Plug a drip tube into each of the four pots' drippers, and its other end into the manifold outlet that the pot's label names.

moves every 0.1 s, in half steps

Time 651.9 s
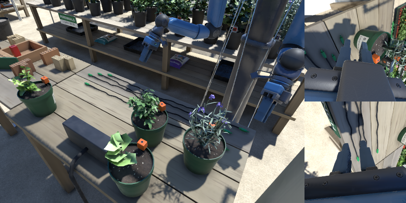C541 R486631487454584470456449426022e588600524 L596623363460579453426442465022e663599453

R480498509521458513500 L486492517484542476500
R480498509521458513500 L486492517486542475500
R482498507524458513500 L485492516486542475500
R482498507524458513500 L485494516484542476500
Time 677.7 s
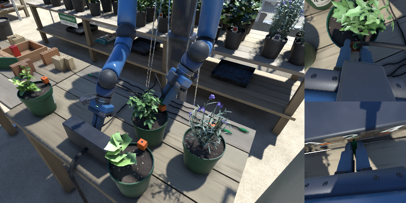C541 R440655378472587458417500555011e467588480 L511623389446580473456501590022e568599477

R494494492
R490494487
R489494486
hold
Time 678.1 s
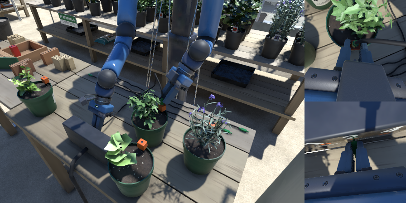C541 R440655378473587460417500555011e467587478 L511622390446579473456501590022e568599477

hold
R486492480494502506500
R481490473492502506500
R477490466490500507500
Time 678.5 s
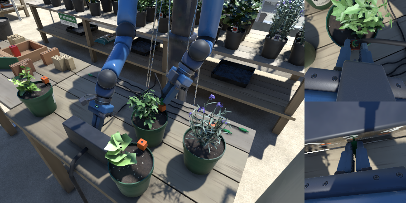C541 R440655378473588460417499556011e467587478 L511622390446579472456501590022e568599477

R474490461487500507500
R471488458
R470488456
hold
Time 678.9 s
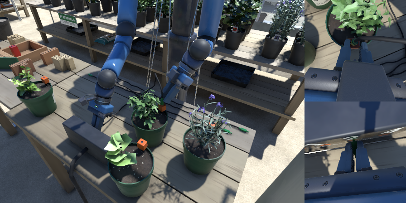C541 R439655377472587459417500555011e466586476 L512622390446579472456501590022e568599477

hold
hold
hold
R489494483493500504500
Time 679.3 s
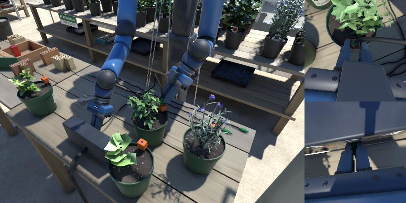C541 R439655377473587459417499555011e466586476 L512622390446579472456501590022e568599477

R500496500496500501500
R506498508
R507498513499502501500
hold
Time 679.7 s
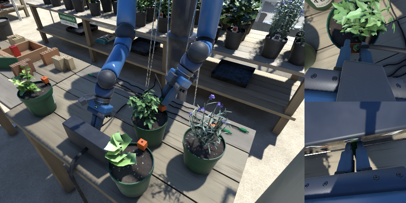C541 R439655377472587458417500556011e467588480 L510623388446580473456501590022e568599477

hold
hold
hold
R506496508
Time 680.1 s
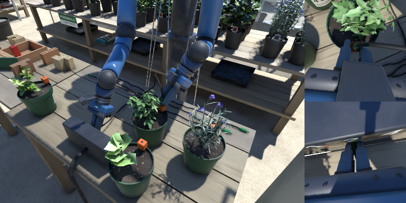C541 R439655377472586458417500556011e467588480 L511623389446580473456501590022e568599477

R503496506500500500511
hold
hold
hold
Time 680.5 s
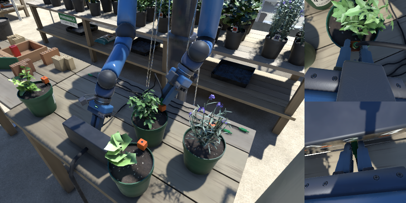C541 R439655377472586458417500556021e467588479 L511623389446580473456501590022e568599477

hold
hold
R500498500 L501498501
R506482508 L507488504
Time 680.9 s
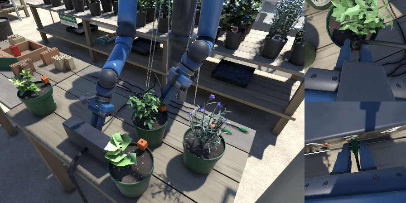C541 R439654378472586458417500556022e467588480 L511623389446580473456501590022e568599478

R510462521500502500500 L517476508
R500448537499508501500 L526466511500502500500
R486444551497514503500 L533460512497504497500
R472442562496522504500 L545460505493510490500
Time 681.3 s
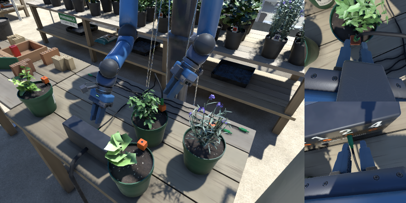C541 R439644385468585459420500560022e469592488 L516616391446580473458502591022e567599479

R464438571496528504500 L558462498489518483500
R458440579496530504500 L565468491486522477500
R457446584494532506500 L566476490486522475500
R455454591494534506500 L564488492487520473500
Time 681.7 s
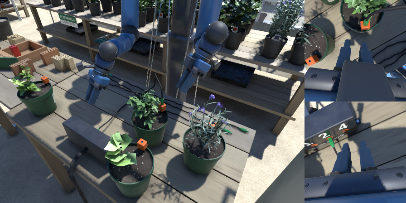C541 R431631402457583463435500576022e470597501 L530609390454585472473517595022e565600475

R458460596494536506500 L561502495488518469500
R458470602494536506500 L558518495490518468500
R458478605497538506500 L554528497493516468500
R457488606497540506500 L548536497494514466500
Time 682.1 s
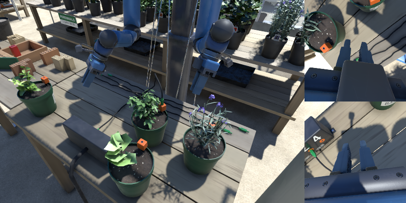C541 R422624424446580473458502591022e471600514 L542612389471591471491528596022e564600475

R460494606497540506500 L545540497497514466500
R463500609500540506500 L542544497497514466500
R463506609501540504500 L541546498498514467500
R465512609500540506500 L540546500500516466500
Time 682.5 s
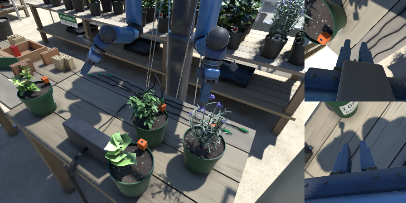C541 R414624447437577489486502599022e474600527 L552622389491595471509530595022e565599478

R468520609500540506500 L540548500500516466500
R471530606500538503500 L537552500501516467500
R472538602501536501500 L534556500503516469500
R477548598503536500500 L533558498504516467500
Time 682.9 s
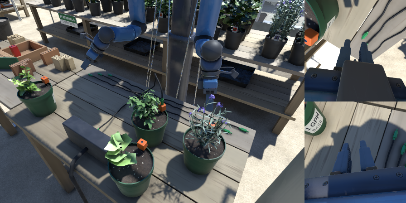C541 R407630471435576508515502599022e480599537 L560633388511595472528524593022e566599481

R479558592501534499500 L531562500505518469500
R482566589500532497500 L528566500504520470500
R485568586500532497500 L528566500504520470500
R488570581500532497500 L525562500505518472500
